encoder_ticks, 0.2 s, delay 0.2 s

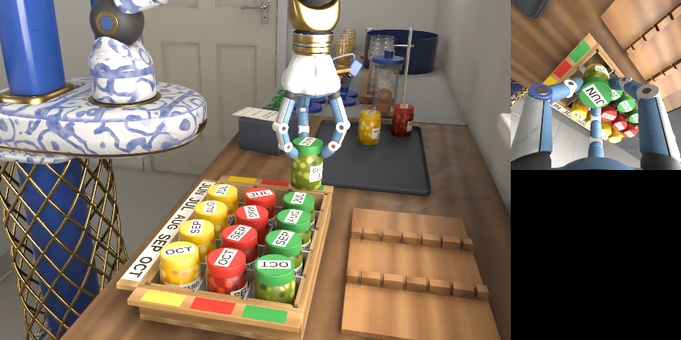R joints -5 49 -54 87 41 66 14, 510 -255 146, -1 0 -100, 32 -95 0, 42, tips 0 -30 146, 25 15 146, -24 14 146. Torso joints 580. Base. Camera 612 -1012 427, -22 89 -39, 97 24 0
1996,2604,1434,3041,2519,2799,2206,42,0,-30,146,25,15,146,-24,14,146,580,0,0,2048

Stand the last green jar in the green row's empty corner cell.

1995,2607,1437,3047,2523,2788,2206,28,0,-13,141,6,3,138,-6,2,137,580,0,0,2048
